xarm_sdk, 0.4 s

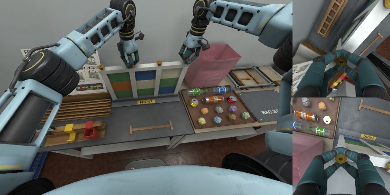R 585 -276 321, 0 0 -100, -23 97 0, 0, tips 19 -4 129, 19 3 130, -19 4 129, -19 -5 130. L 583 22 320, 0 0 -100, -80 -60 0, 0, tips 20 3 130, 19 -5 131, -19 -3 129, -19 4 130. Base. Head -6 55. Camera 129 -9 659, 57 -6 -82, -11 -99 0
right.set_servo_cartesian([585.1, -275.7, 320.7, -179.9, 0.1, -166.7])
right.set_gripper_position(0)
right.move_thumb(19.3, -3.9, 129.1)
right.move_index(18.6, 3.4, 129.6)
right.move_middle(-18.6, 3.6, 129.4)
right.move_ring(-18.6, -5.0, 129.7)
left.set_servo_cartesian([583.1, 22.3, 319.7, -179.8, 0.0, -53.3])
left.set_gripper_position(0)
left.move_thumb(19.5, 3.3, 129.7)
left.move_index(18.6, -4.9, 130.6)
left.move_middle(-18.6, -2.8, 129.1)
left.move_ring(-18.6, 4.1, 129.5)
base.move(0.0, 0.0, 0.0)
head.move(-6.1, 54.6)

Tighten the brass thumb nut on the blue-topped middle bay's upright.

right.set_servo_cartesian([584.8, -276.1, 322.3, -179.9, -0.1, -227.6])
right.set_gripper_position(4)
right.move_thumb(18.4, 1.9, 126.1)
right.move_index(18.6, -8.3, 123.5)
right.move_middle(-18.6, -7.9, 123.3)
right.move_ring(-18.6, 6.7, 123.5)
left.set_servo_cartesian([582.9, 22.0, 322.0, -180.0, 0.1, -114.5])
left.move_thumb(18.5, -4.3, 125.7)
left.move_index(18.6, 10.0, 123.0)
left.move_middle(-18.6, 8.1, 123.2)
left.move_ring(-18.6, -8.3, 123.2)
